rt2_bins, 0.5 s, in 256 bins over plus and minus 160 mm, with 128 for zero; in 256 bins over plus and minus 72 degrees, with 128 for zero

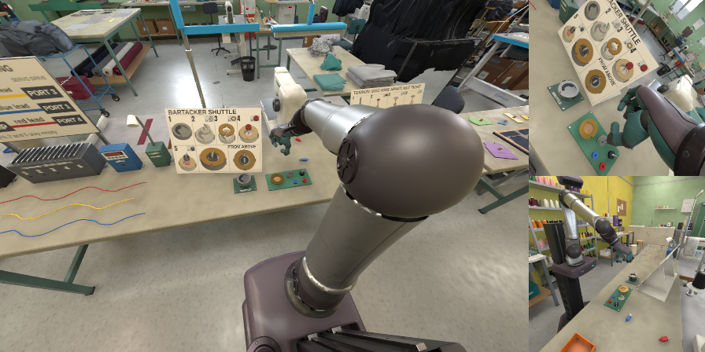R 504 -24 206, -1 0 -100, 91 41 -1, 13, tips 17 28 106, 17 67 107, 6 43 74, -10 40 66, -22 39 59. Camera 16 138 675, 62 -13 -78, -21 -98 0

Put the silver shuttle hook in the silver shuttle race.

0 141 88 41 128 128 157 240 129 131 129 129 122 130 128 129 129 128 128 128 129 128 128
